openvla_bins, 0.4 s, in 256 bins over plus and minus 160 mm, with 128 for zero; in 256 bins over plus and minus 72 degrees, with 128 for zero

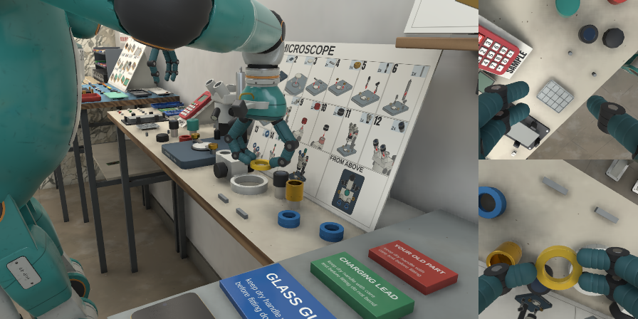R 40 10 711, 0 95 31, -86 -15 49, 33, tips 0 -27 130, 12 23 131, -12 25 131. L -239 -259 1210, 0 95 31, -41 28 -87, 54, tips 0 36 146, 12 -35 146, -12 -35 147. Base. Camera 305, 0 -95 -31

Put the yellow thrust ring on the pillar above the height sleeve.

123 76 161 128 128 128 37 128 128 128 128 128 128 128 128 128 128 128 128 128 128 128 109 128 128 128 128 128 128 128 128 128 128 128 128
